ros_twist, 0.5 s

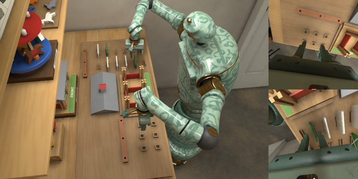R 418 -207 113, 1 0 -100, 99 -14 1, 30. L 442 339 205, 1 0 -100, -1 -100 0, 46. Base. Camera 540 874 1193, -7 -60 -80, -99 11 0

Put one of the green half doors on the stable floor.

right_twist: {linear: {x: -0.007, y: -0.031, z: -0.038}, angular: {x: 0.00, y: 0.00, z: 0.24}}
right_gripper: {position: 0.030}
left_twist: {linear: {x: 0.000, y: 0.000, z: 0.000}, angular: {x: 0.00, y: 0.00, z: 0.00}}
left_gripper: {position: 0.046}
cmd_vel: {linear: {x: 0.000, y: 0.000}, angular: {z: 0.000}}
